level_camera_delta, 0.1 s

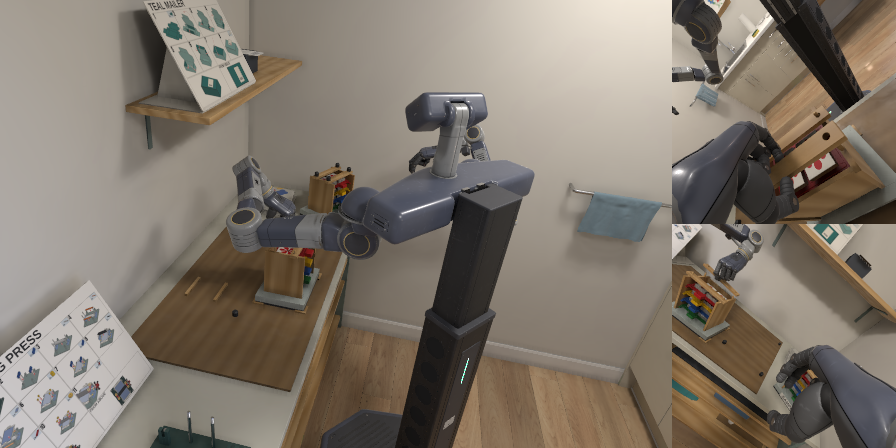R 376 668 1646, -26 97 2, -96 -26 10, 36, tips 15 21 124, 24 72 125, 7 72 125, -10 40 66, -21 39 60. L -99 794 1364, 6 99 10, -98 4 18, 10, tips 17 -29 107, 18 -64 108, 6 -45 63, -10 -43 56, -22 -42 51. Base. Camera 1024, 5 48 88, 100 -9 0

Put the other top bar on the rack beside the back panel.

R500500500500500500499t500499500i500500500m500500500r500500500l500500500 L500509500499498499490t499496498i501507497m500500500r500500500l500500500 B500500500
